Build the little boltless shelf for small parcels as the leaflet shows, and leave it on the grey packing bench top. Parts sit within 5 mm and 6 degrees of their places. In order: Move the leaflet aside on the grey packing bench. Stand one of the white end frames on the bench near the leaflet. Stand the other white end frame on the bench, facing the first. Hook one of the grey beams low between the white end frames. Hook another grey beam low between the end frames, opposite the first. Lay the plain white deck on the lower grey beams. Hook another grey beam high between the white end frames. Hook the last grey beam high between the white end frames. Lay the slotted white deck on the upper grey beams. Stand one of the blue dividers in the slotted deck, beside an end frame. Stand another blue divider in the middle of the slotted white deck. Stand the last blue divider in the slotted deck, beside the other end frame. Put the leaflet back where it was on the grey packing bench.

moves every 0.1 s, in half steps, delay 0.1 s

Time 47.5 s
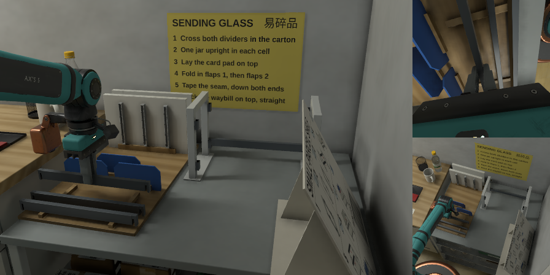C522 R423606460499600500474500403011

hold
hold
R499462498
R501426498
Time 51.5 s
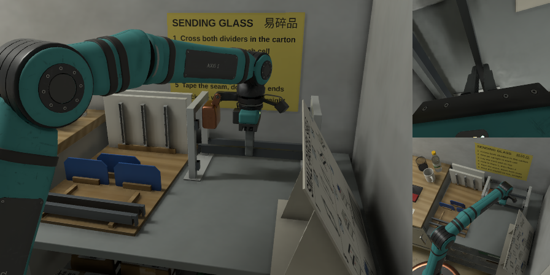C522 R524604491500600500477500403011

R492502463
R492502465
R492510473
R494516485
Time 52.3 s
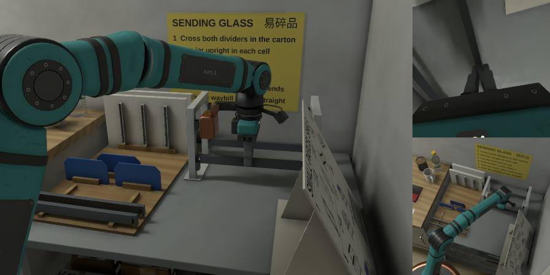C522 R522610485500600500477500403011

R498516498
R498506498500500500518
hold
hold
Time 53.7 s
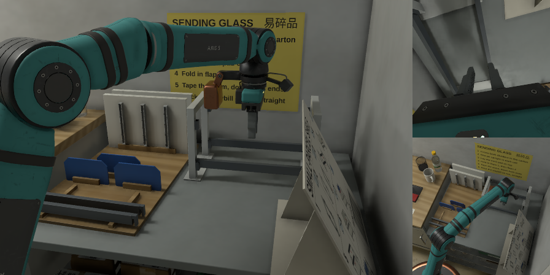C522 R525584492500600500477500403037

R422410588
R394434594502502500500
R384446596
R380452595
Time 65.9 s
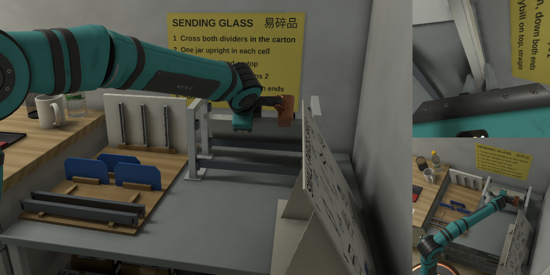C522 R523590507517564575515423563015

R493526471537500492500
R493524471535500492500
R493524471533500493500
R491522471531500493509
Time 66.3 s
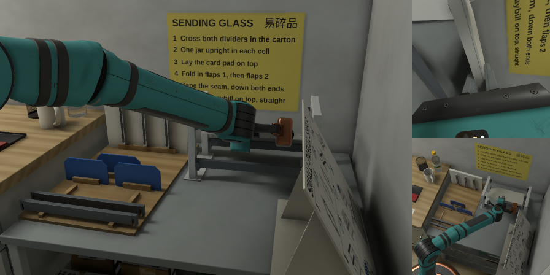C522 R522596502520545587510411544015

R491518471527500494500
R491512471521500493500
R494506473515500495500
R495504477512500497500
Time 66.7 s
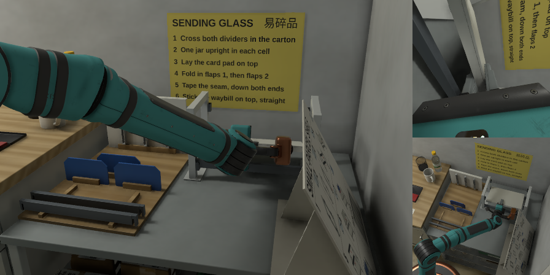C522 R521600497522528593507404527016

R495502485506500499500
R498500492502500500510
R497496497500500500508
hold
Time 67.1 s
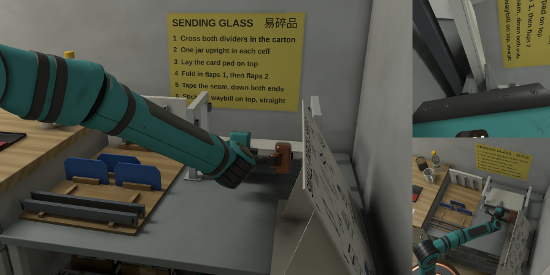C522 R521601494522523595505403523024

hold
hold
R495498489
R492498475498500500500
R491498459490500502500
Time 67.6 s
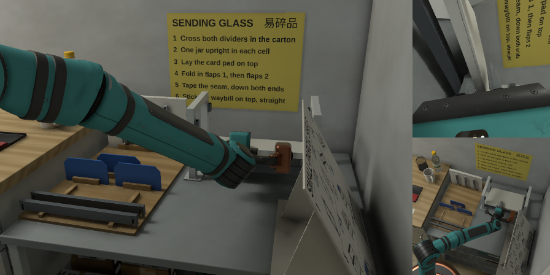C522 R521601494522523595506403523024

R489498453484500504500
R490502459477500505500
R491508469474500504505
R493512481476500504500
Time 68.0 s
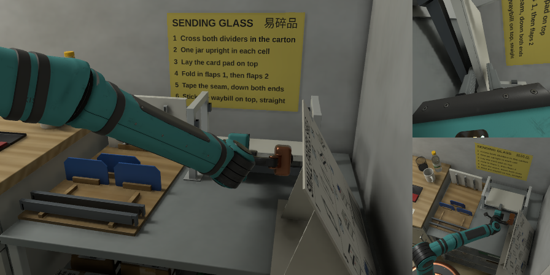C522 R519601487521531593508405530024

R498516490482500502500
R499518494490500502500
R497520497
R497518497
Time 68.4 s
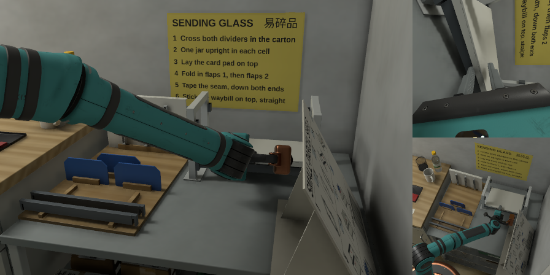C522 R519604485521542588509409541029

R497514497
R497506495
R496500491
R495496485
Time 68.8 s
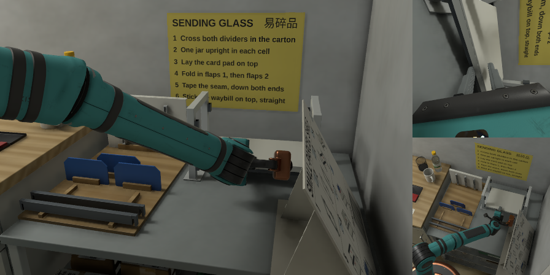C522 R519607484521542588510409541029

R493498479
R494498483
hold
hold
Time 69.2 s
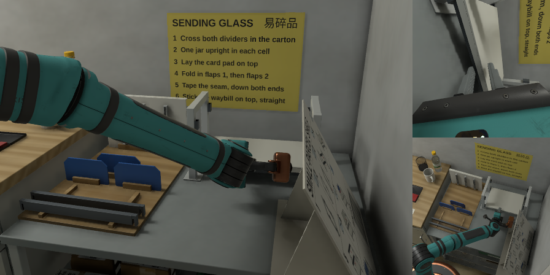C522 R518607481521542588510409541029

hold
R475484481494500501500
R445470463486500503500
R407466451475502506500
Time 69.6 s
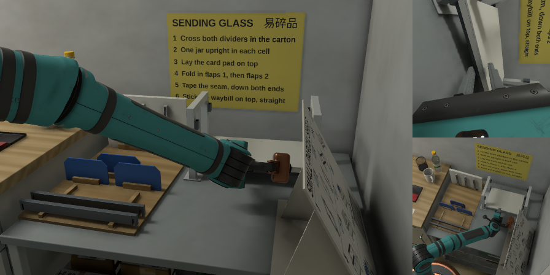C522 R516606480520544588510410543029

R386476456465502508500
R377490462459502509500
R376492463457500510500
R374490462455500511500
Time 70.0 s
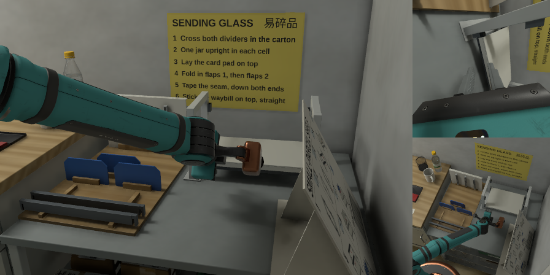C522 R497603472519561577515421559029

R367488460453500511500
R360488455449502512500
R355486452449502512500
R352486451448502515500
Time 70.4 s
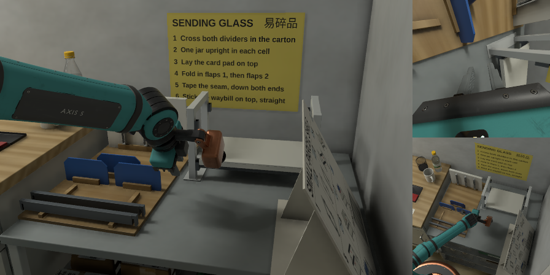C522 R473601465514581557520441579029

R352484452448500515500
R351486451448500515500
R351488452448500513500
R356496453450500513500
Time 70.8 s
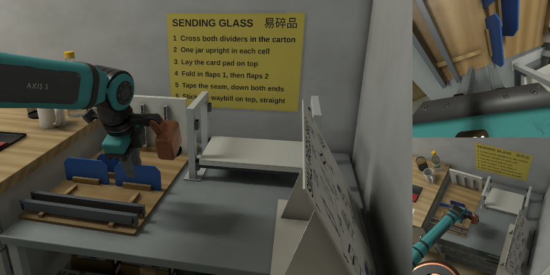C522 R448599457508595530524469592029

R367514456452500515500
R389530463460500513500
R425542476473500509500
R461540488
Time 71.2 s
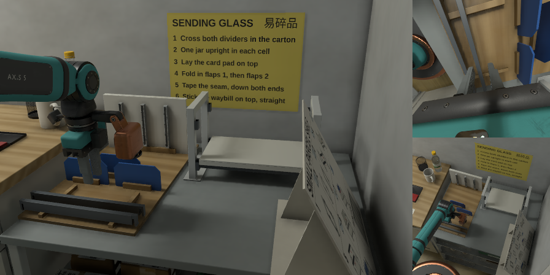C522 R426601450502600504526496596029

R486526493
R495510497
R498500499499498502500
hold
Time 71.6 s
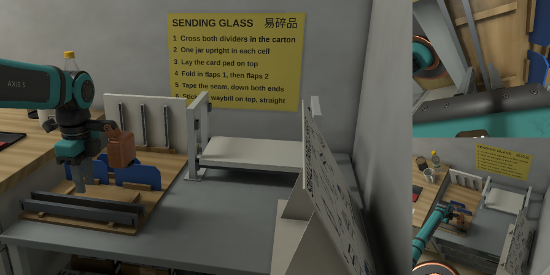C522 R423606449501600501526499596029

hold
hold
R499526498
R499554498
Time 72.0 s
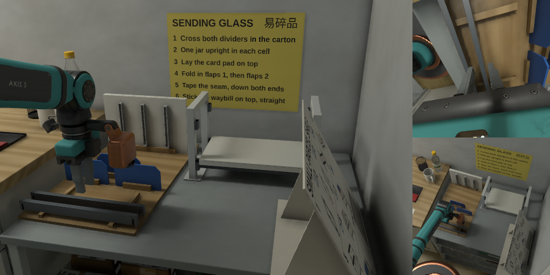C522 R423606450500600500526500597029

R499568498
R499554498
R499530498
R499512498
